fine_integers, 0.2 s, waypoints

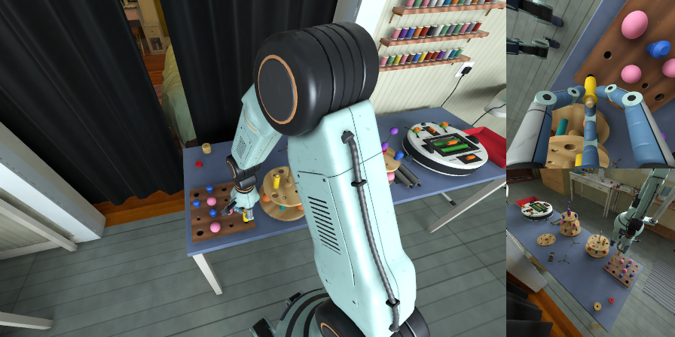R 381 0 93, 0 0 -100, 98 -17 0, 16, tips 0 -17 146, 14 8 146, -13 7 146. Base. Camera 41 170 745, 58 -34 -74, -51 -86 0
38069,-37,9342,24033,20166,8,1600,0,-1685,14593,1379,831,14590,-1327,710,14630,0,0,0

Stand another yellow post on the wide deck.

37803,-2042,16166,24166,20045,61,214,0,-513,14068,-24,-66,13790,301,-197,13695,-22,30,0
